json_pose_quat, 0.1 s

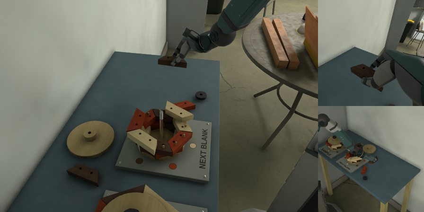R -8 -639 165, 40 -44 -81, -73 -68 1, 17, tips 18 25 124, 15 69 125, 7 45 63. Base. Camera 590 -131 631, -53 -53 -66, -70 72 -1
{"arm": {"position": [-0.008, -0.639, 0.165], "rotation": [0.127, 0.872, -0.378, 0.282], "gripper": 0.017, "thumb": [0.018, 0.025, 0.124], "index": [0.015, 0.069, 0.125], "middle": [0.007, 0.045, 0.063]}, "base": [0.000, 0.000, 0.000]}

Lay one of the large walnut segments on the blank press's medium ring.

{"arm": {"position": [-0.005, -0.629, 0.170], "rotation": [0.127, 0.872, -0.379, 0.282], "gripper": 0.002, "thumb": [0.019, 0.051, 0.116], "index": [0.019, 0.044, 0.117]}}
